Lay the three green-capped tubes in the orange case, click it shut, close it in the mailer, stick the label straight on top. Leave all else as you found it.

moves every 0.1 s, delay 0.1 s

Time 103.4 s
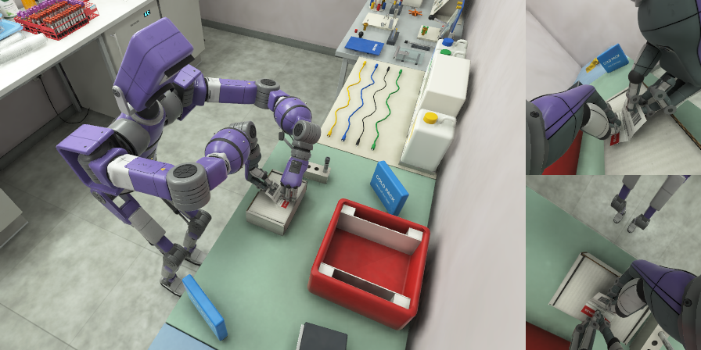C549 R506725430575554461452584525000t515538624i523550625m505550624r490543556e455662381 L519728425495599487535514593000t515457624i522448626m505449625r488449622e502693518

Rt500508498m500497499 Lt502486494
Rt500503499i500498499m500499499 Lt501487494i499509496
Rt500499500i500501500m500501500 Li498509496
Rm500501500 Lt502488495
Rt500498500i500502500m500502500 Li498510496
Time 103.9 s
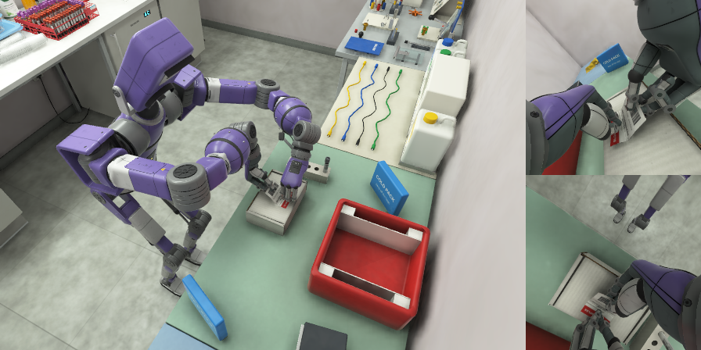C549 R506725430575554461452584525000t515538624i524550625m506551624r490543556e455662381 L519728425495599487535514593000t515455622i523449625m504449624r488449622e502693519

Rt500498500i500503500m500502500 Lt502487495
Rt500495500i500506500m500505500
Rt500492500i501515500m500510501r500498504 Li497511496
Rt500494500i501515500m500510501r500499505
Rt500497500i500512500m501509501r500499505
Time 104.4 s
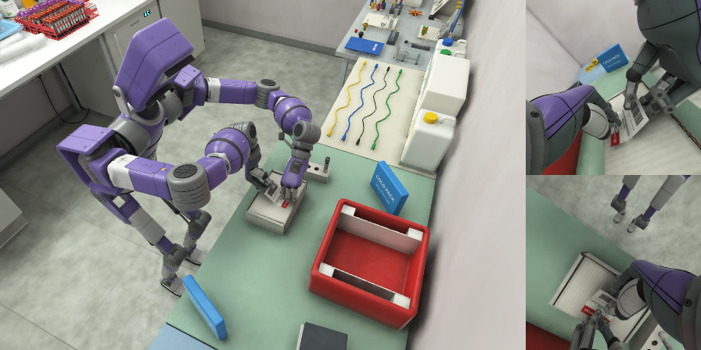C549 R506725430575554462452584525010t515532624i524558625m506558624r490542557e455662381 L519728425495599487535514593000t515455622i522449626m504450624r488449622e502693519

Ri499502500m501506500r500499505
Ri499497500m501506500r500499505 L500506500500500500500
Ri500496500
R496503501m501505501
R492504503
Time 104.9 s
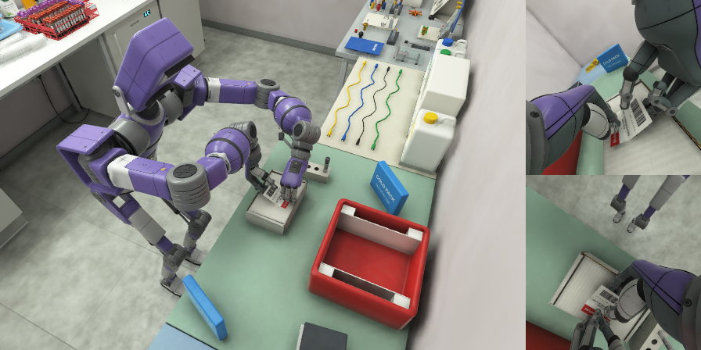C549 R506724430575554461452584526020t515529624i523566625m506563624r490541565e455662381 L519728425495599487535514593000t514455622i520448626m504449624r488449622e502693519

R487505505
R484506507m500506501
R483505509m500509502
R480503510m500510503
R475494501m500511503e495489496
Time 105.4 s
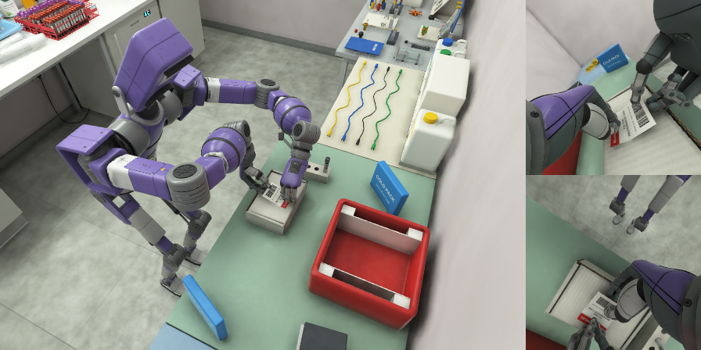C549 R500725432575554461452584525018t515529624i524564625m507560623r490541566e455662381 L519728425495599487535514593000t514455623i520448626m504449624r488449622e502693519

R472484486e486484481
R471476472m499498500e477482469
R472472466m499495499e471483464 L501505500
R473470463m500494499e466482464 L501499500
R475471465 L500490500
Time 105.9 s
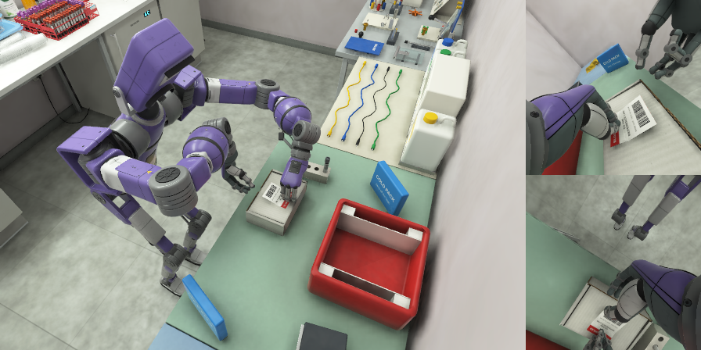C549 R486717425575554462452584525022t515529624i524564625m506568626r490541566e446655371 L519728425495599487535514593000t514454622i520448626m504449624r488449622e502694519

R479476470 L491488504
R484483479 L478493510e497493517
R491491488 L472499514
R496496495 L471501515
L480506510
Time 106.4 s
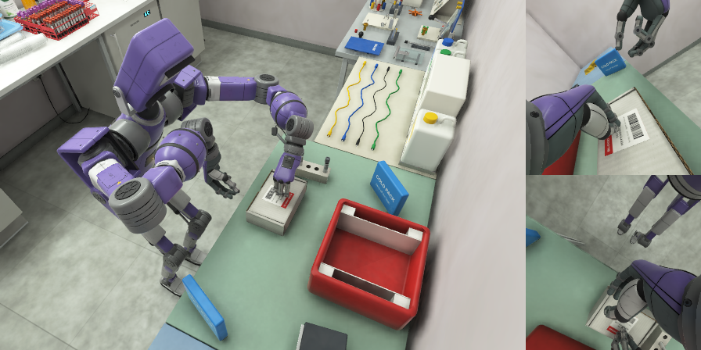C549 R476706412575554462452584526020t515529624i524564625m507564625r490541566e432650358 L512725428496599487535514593000t514455623i520448626m504449624r488449622e501691525

L491510505
L498512501t502492498i500508497m500502499
L500511500t501500500i501503499m499500500
L501507499
L500506500t501496498i500506498m500501500
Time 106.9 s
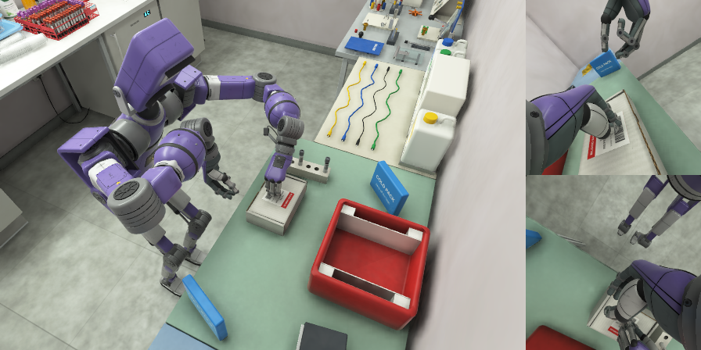C549 R476706411575554462452584525020t515529624i524564625m507564625r490541566e432650358 L507729431495599487535514593000t514455623i521448626m504449625r488449622e499693529

R501501500 L500499500t502490495i499509496m501503498
L500491500t502487494i498511495m501504498
L504488507t502487495i498510496
L507492515
L507502515
